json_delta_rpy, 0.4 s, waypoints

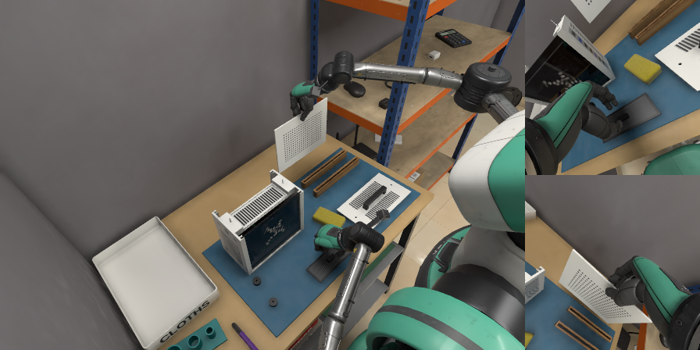R 632 -218 322, 7 3 -100, 99 14 7, 0, tips 16 41 124, 21 55 126, 5 52 124, -13 49 121, -28 51 109. L 357 -38 70, 0 0 -100, -100 4 0, 29, tips 15 -25 124, 24 -69 125, 6 -69 126, -10 -40 66, -21 -39 60. Base. Camera 67 414 957, 54 -43 -72, -69 -71 -10

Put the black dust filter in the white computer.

{"right": {"position": {"x": 8.6, "y": 95.4, "z": 46.8}, "rotation": {"roll": 1.3, "pitch": -0.5, "yaw": 0.9}, "thumb": {"thumb_x": 3.0, "thumb_y": 38.0, "thumb_z": -22.0}, "index": {"index_x": -2.1, "index_y": -24.5, "index_z": -12.5}, "middle": {"middle_x": 0.0, "middle_y": -9.0, "middle_z": -4.0}, "ring": {"ring_x": 1.2, "ring_y": -4.8, "ring_z": -2.4}, "little": {"little_x": 0.1, "little_y": 0.8, "little_z": 0.0}}, "left": {"position": {"x": -0.3, "y": 0.2, "z": 0.3}, "thumb": {"thumb_x": -0.3, "thumb_y": -0.5, "thumb_z": 0.2}, "index": {"index_x": 0.0, "index_y": -0.1, "index_z": 0.0}, "middle": {"middle_x": 0.0, "middle_y": -0.8, "middle_z": -0.3}, "ring": {"ring_x": 0.6, "ring_y": -0.1, "ring_z": 0.0}, "little": {"little_x": 0.3, "little_y": -0.3, "little_z": 0.3}}, "base": {"forward": 0.0, "left": 0.2, "turn_left": 0.0}}
